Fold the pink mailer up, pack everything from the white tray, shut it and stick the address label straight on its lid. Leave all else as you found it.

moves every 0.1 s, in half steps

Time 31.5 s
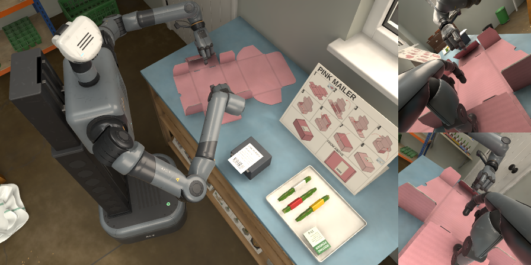C559 R500806473493597523473476593039t517509615i527584617m506544575r487540567e475773360 L486806535510597478461524589041t516494616i527416617m506456575r487460567e389764549

R514464451t501500500 L487464548t500499499
R516476447 L486476552t500498499
R516488449 L487482548
R512502458497500500500 L494466528506500503500
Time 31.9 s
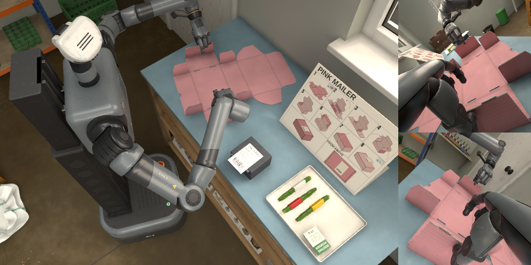C559 R504800461494597523473476593039t518509615i527584617m506544575r487540567e473770352 L483799546510597478461524589040t517493615i527416617m506456575r487460567e389761551

R512512466494500500500t499500500 L501450501510500505500
R511516471493500498500 L512464464511500506500e501476510
R511516473493500498500 L522490433511500506500
R511516473493500498500 L526504420510500505500
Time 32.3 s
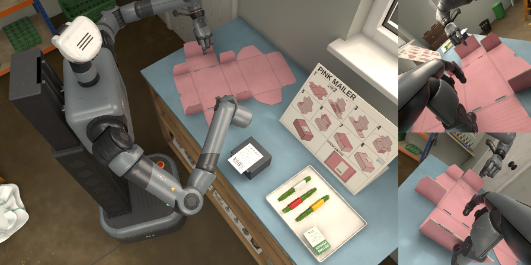C559 R506803455495598519473480594039t517509615i527584617m506544575r487540567e473769349 L485793539506599486460515590040t517492615i527416617m506456575r487460567e390756553

R511516473493500498500 L526506417508500503500
R511516473493500498500 L525506416508500503500
R509516475493500498500 L522506424508500503500
R505510485 L514504454
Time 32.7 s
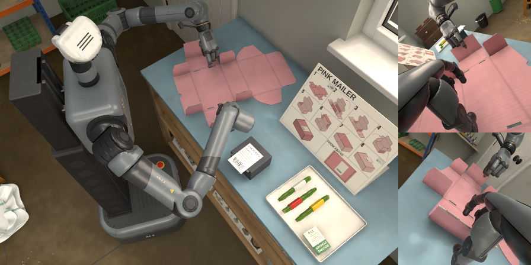C559 R509807448496599514473486595039t517509615i527584617m506544575r487540567e472768346 L491795521503600493460507591040t517492615i527416617m506456575r487460567e395758552

R502502496 L505500485
L497500500500500500500
L497500503
hold
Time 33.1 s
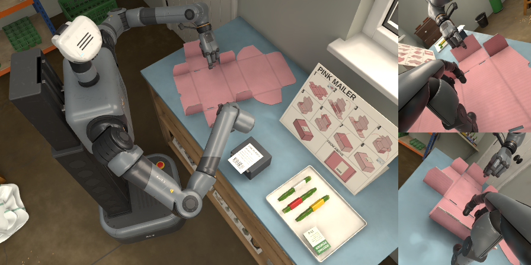C559 R509807448496599514473486595039t517509615i527584617m506544575r487540567e472768346 L491795520503600494460507591040t517492615i527416617m506456575r487460567e396758552

Lt500501502i500497503m500500504r500500501
Lt500507506i501490507m500498520r500501513
L500500500t500515507i501486507m500477541r500487540
Lt501517505i501485504m500445544r497456552
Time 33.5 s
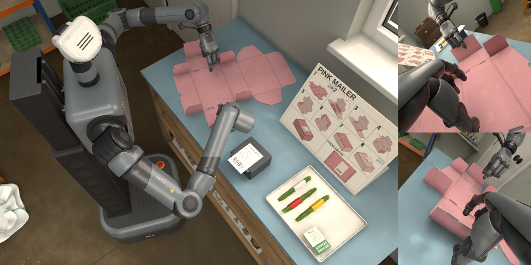C559 R509807448496599514473486595039t517509615i527584617m506544575r487540567e472768346 L491795520503600493460507591061t516503622i528403624m506447606r487458594e396758552

Lt501513501i501492501m500446529r495439541
Li500496500m500460509r496449517
Lt500503499i500497499m500481500r497471501
Lr499487498
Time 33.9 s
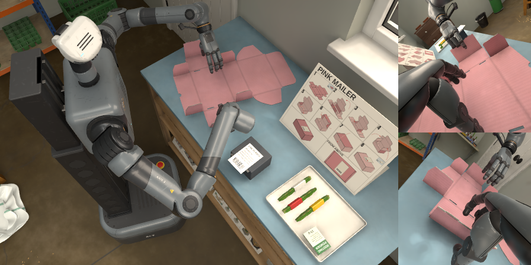C559 R509807448496599514473486595039t517509615i527584617m506544575r487540567e472768346 L492795520503600493460507591096t517512622i529396624m506396625r482398622e396758552

hold
Li500499500r500497499
Rt501504494i500495494 L500510497503504500500t500489502i499509502m500504500r500503499
Rt501505493i500494493 L500532494511514503500m500510500r501509499
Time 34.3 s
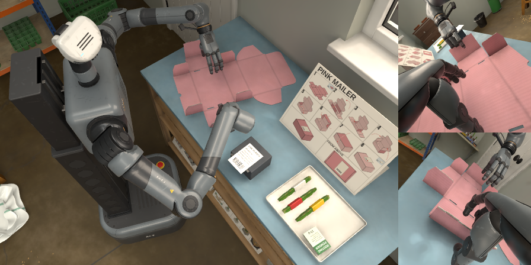C559 R509807448496599514473486595035t517511613i527581614m506544575r487540567e472768346 L491797520502600495462505592094t517508623i529399625m506395625r482396621e396759552

Rt500505494i499495494 L500558494515520505500i499508501m500511500r501511500
Rt500505497i500495497 L502578496513516505500i500504500m500504500r500505500
Rt500505499i500495499 L499580496508510503500t500498500i500499500r500503500
Rt500504499 L499554499t500493501i500502501m500501500
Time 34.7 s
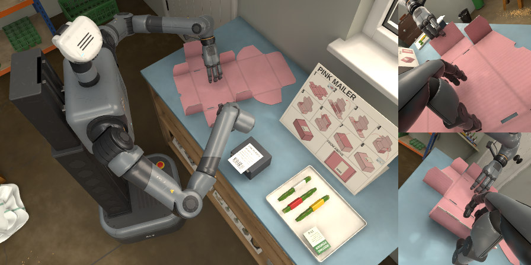C559 R509807448496599514473486595026t518517608i527575609m506544575r487540567e472768346 L491812519499600503472496596082t517501624i528403625m506402625r483404621e401762550

R499500501t500505499i500495500 L499530499t500499500i500500499m500501500
Ri500495500 L500516500t500495501i500504500m500502500
Rt500503500i500495500 L500514500t500503500i500500499m500502500
Rt500502500i500495500 L500520500
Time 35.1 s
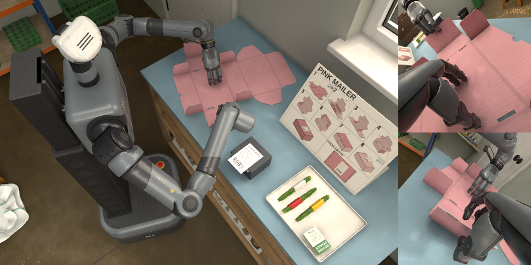C559 R509807449496599514473486595019t518521608i526569609m506544575r487540567e472768346 L492816519499600503472497596077t517499624i528406625m506405624r483405621e401764549

Rt500502500i500495500 L500522500m500501500
R501500501t500503500i500495500 L499522501
Rt500503500i500495500
Rt500504500i500495500 L500520503
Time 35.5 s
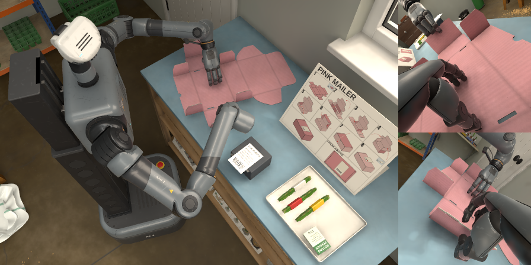C559 R508807449496599514473486595013t518524608i525563609m506544575r487540567e472768346 L492817519501600502472499596078t517501624i528405624m506406623r483405621e400765548

Rt500504500i500495500 Lm500499502
Rt500504500i500495500 L500518503504500504500
Rt500504500i500495500 Lm500498502
R503502503t500504500i500495500
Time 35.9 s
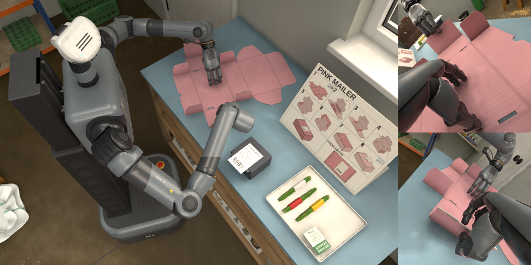C559 R508807449496599514473486595005t518529608i525557609m506544575r487540567e472768346 L492817519501600501473499596079t517501624i528405624m506406624r483405621e401765548

Rt500504500i500495500 Lt499501499
Rt500503500i500495500 Lm500497502
R503498503t500504500i500495500
R501488507t500505500 Lm500496503
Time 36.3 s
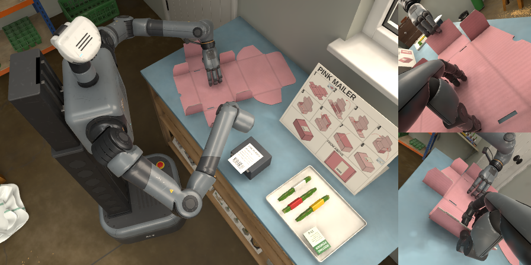C559 R508806449496599514473486595000t518533608i524551610m506544575r487540567e472768346 L492817519501600501473499596079t516502623i528405624m506406624r483405621e401765548

R500478511497500500500t500505500
R498470516496500498500t500505497i499494496m500500499r500500499
R497464523492500497500t501511493i499488490m500500497r500500497 Lm500495502
R493458534486500497500t503517489i499482485
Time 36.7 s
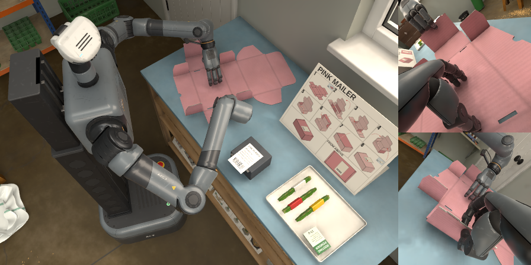C559 R507800452498599510473489596000t517535608i524551609m506544574r487541566e475766349 L492817519501600501473500596079t516502623i528405624m506407625r483405621e401765548

R490456545483500497500m500500497r500500497
R487456553482498495500t503518490i499482485m500500497r500500497 Lm500494502
R486460560482498495500m500500497r500500497 L499520501
R483466569482498495500m500500497r500500497
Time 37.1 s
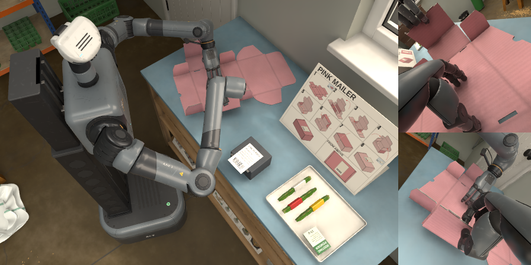C559 R504791462501600497473503596000t517536607i524551609m506544570r487541562e483760361 L492817519501600501473499596079t516502623i528405624m506407625r483405621e401765548

R481476573482498495500m500500497r500500497 Lm500493501
R481488573483498497500 L498520504
R483498569486498497500m500500497r500501497 Lm500492501
R484504559489498497500
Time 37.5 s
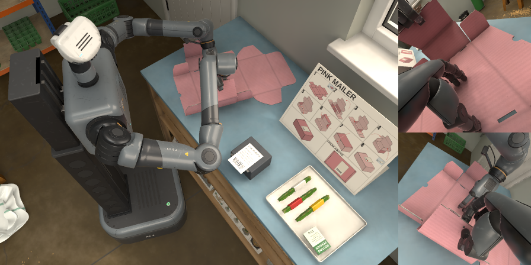C559 R500787478506598482473519595000t517535607i524552610m506544566r487541558e489754378 L492817519501600501473499596080t516502623i528405624m506405624r483405621e400765548

R487506545493498498500t503517491m500500497
R494508522m500501498r500501499 Lm500493502
hold
hold
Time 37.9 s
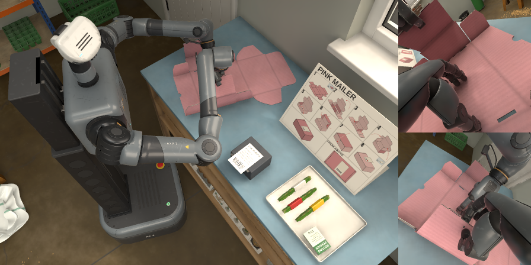C559 R499787483507598480474522594000t517535606i524552610m506545564r486542557e489752385 L492817519501600501473499596080t516502623i528405624m506405625r483405621e400765548

hold
R506504480504498504500t502511496i499487491
R514504457508498506500t500502500i500497499 L500520500
R519506441514498506500t500499500i500501500
